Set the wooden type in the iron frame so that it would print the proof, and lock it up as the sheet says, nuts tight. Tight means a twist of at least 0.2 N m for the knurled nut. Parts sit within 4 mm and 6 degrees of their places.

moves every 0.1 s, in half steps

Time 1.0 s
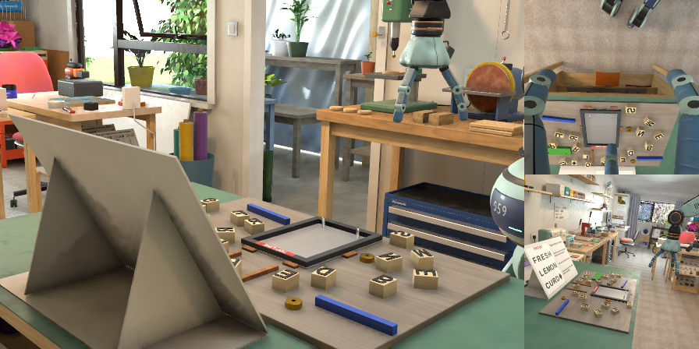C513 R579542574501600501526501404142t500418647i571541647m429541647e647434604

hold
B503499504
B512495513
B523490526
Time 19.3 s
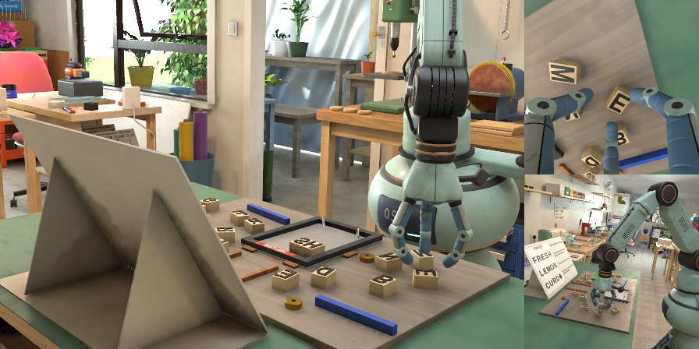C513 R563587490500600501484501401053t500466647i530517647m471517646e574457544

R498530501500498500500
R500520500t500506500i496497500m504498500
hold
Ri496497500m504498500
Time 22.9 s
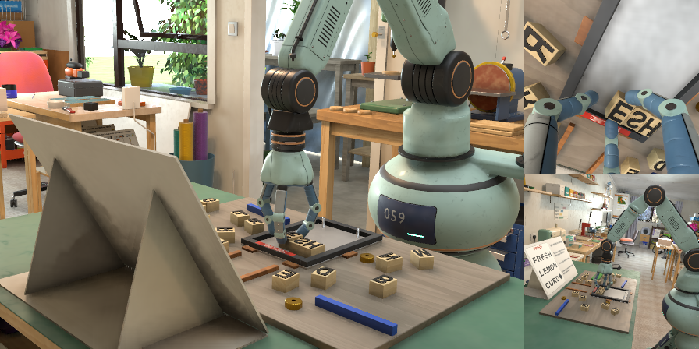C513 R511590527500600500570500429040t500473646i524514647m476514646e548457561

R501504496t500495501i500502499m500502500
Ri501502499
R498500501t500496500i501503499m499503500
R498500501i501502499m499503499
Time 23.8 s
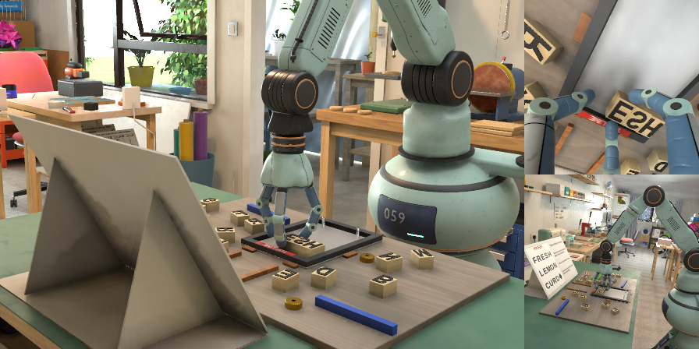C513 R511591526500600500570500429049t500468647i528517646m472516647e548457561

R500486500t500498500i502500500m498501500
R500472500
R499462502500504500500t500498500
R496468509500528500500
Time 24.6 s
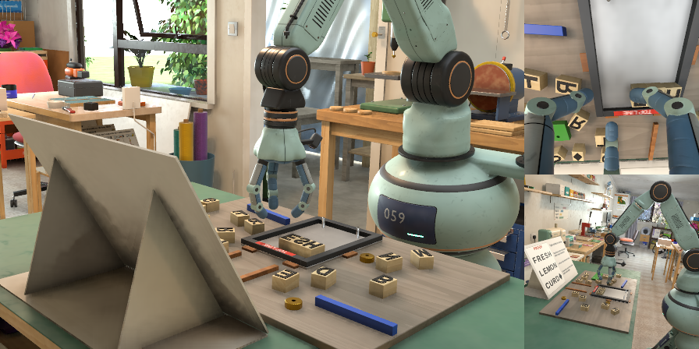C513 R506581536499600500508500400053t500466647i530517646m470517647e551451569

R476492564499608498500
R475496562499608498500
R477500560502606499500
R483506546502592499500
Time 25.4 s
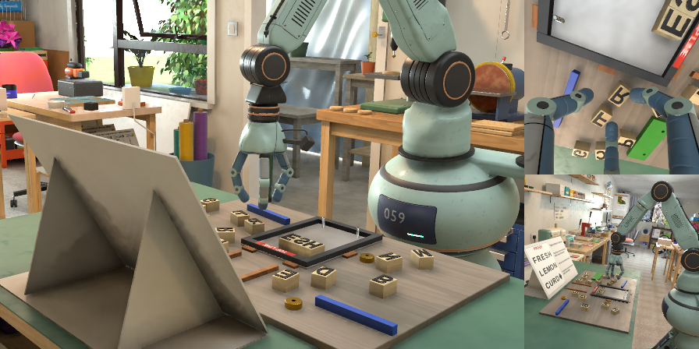C513 R500581552500600500417500445053t500466647i530517646m470517647e548450576

hold
R500502500t500501500i499500500m501499500
R499516498502500499500t500504499i496498499m505497499
R499530496502502499500t500501500i499500500m500499500
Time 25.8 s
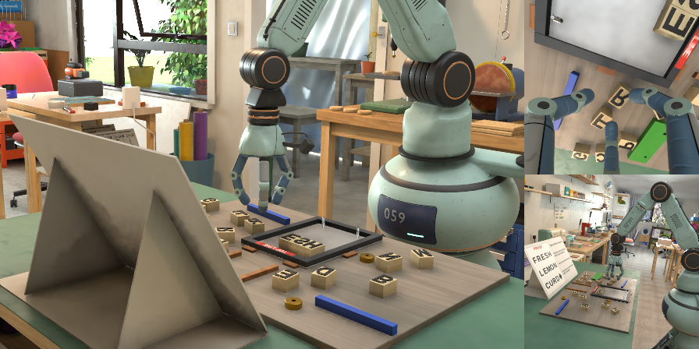C513 R500584552500600501416501445049t500468646i528516646m472516646e547451575

R497538497t500503499i496497499m504497499
R498540499t500499501i501500501m499501501
R500532500m499501500
R502520499t500504501i497499501m503499501
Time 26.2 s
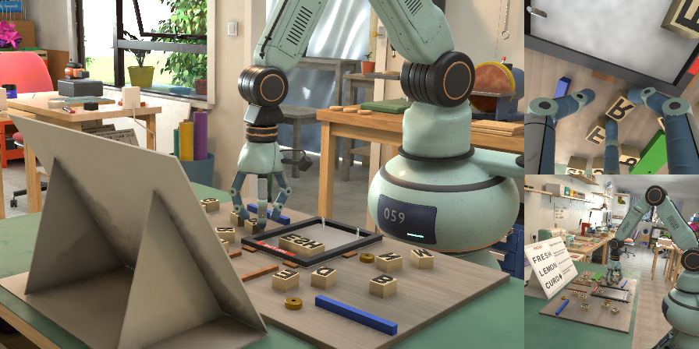C513 R500591551501600501416501446048t500468647i528516647m473516647e542455572

R502510499t500502499i498499499m502499499
Rt500504499i495497499m506497499
Ri498499499m502499499
Rt500504499i495498499m504498499
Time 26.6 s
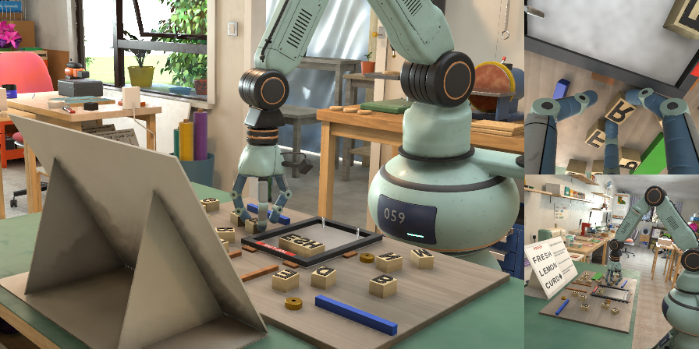C513 R500592551500600501416501446041t500471646i525514646m475514646e541456572

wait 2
Rt500501500
Ri497499499
R500494500
R500484500
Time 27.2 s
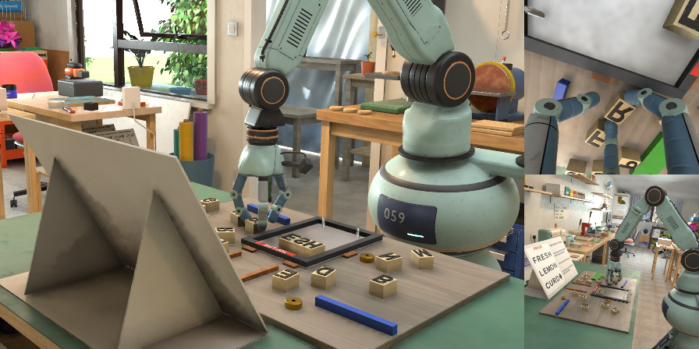C513 R500591551500600501416501446038t500474645i524513646m475514646e542455572

R500468500
R500458500500496500500
R500464494500476500500
R503480487500452500500
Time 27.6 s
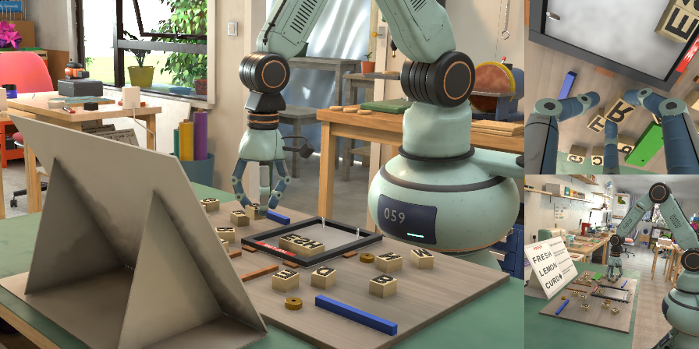C513 R500584551500600501420501439038t500474645i524513646m475513646e546451574

R506488476502428499500
R510490466502414499500
R511492462500406500500
R511494462500406500500
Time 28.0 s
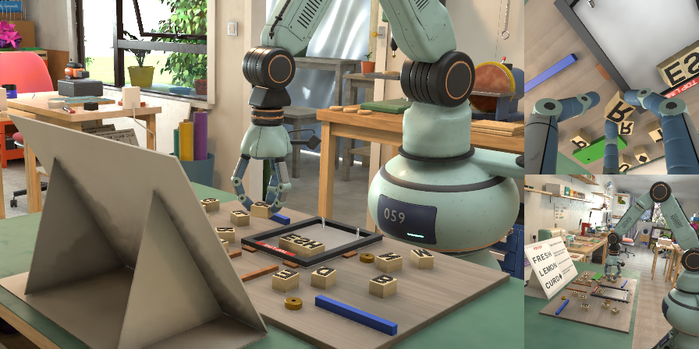C513 R502582545500600501462501408038t500474645i524513646m475513646e548451572

R511498462500406500500
R511500462499408498500
R512502461501406498500
R511506464500408500500
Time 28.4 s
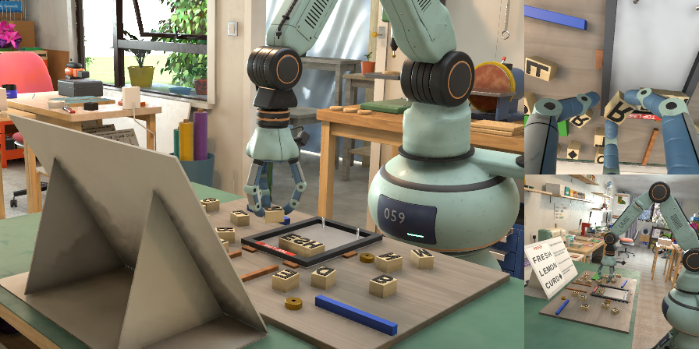C513 R504581536500600502541501409038t500474645i524513646m475513646e549452569

R507508473500422500500
R504510482500438500500
R502506491500466500500
R501502498
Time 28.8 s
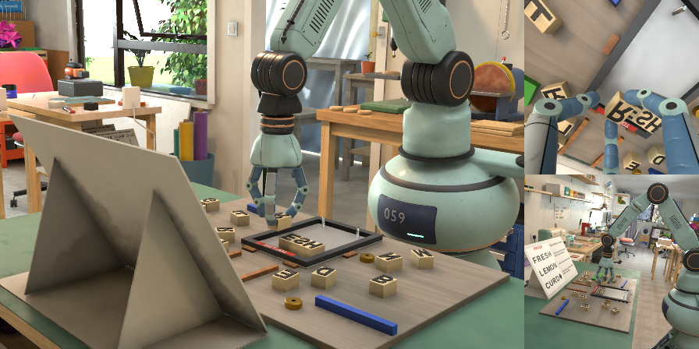C513 R506583532500600502577501436038t500474645i524513646m475513646e549454566

hold
hold
R501514502499502498500
R501528502499504496500
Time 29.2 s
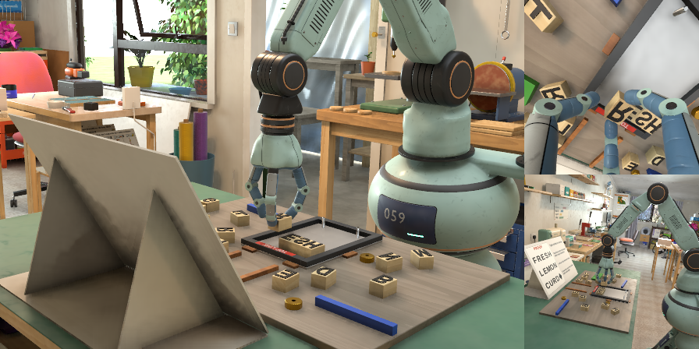C513 R506583532500600501577501436038t500474645i524513646m475513646e548454566

R500530500499504498500
R500526500
R501518498
R503512495
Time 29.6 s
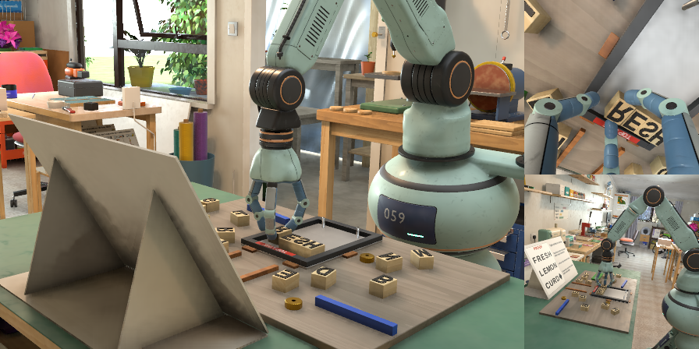C513 R506590532501600501576500434038t500474645i524513646m475513646e546457563

R502506493
R500504494
R498502499t500498501i498501500m502500500
Rt500495501i501502500m499501500
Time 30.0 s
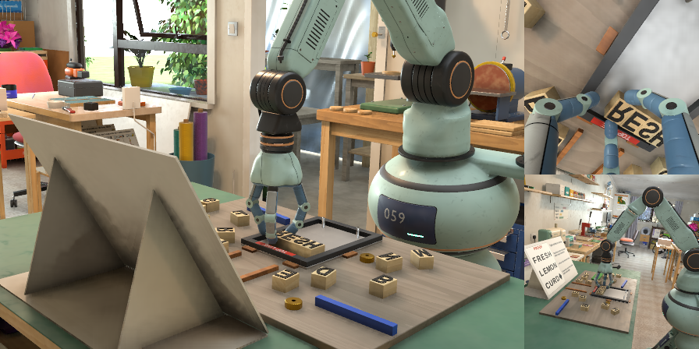C513 R506591531501600501576500435039t500474646i524513646m475514646e545458563

R499500502t500494501i504503500m497503500
Rt500495500i504503500m497503500
Rt500497500
hold
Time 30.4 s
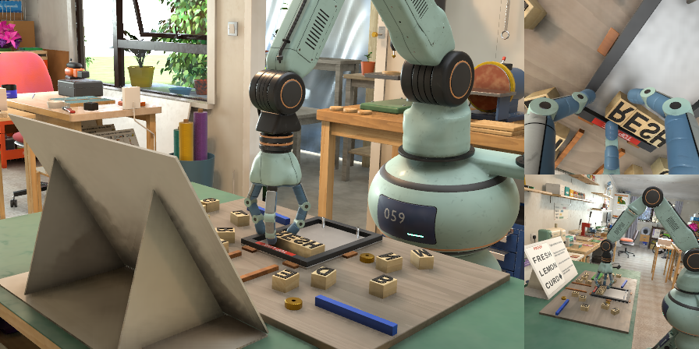C513 R506591531501600501576500434049t500468646i528516646m472516646e545458563

R500498500
R500494500
R500486500t500498500i501501500m498501500
R500472500
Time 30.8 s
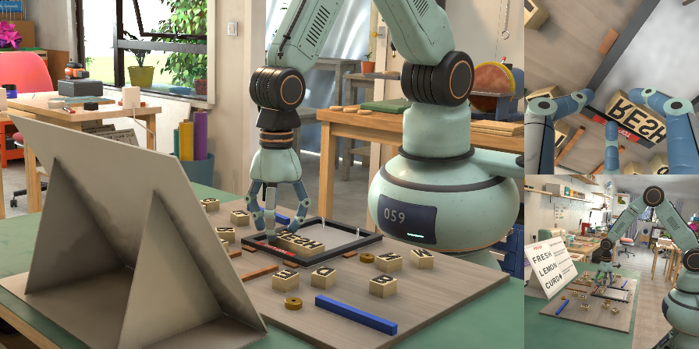C513 R506589531501600501576500434051t500467646i529516646m471517646e546457563

R501464502500504500500
R497468511500526500500
R492478523500552500500
R484484540500574500500
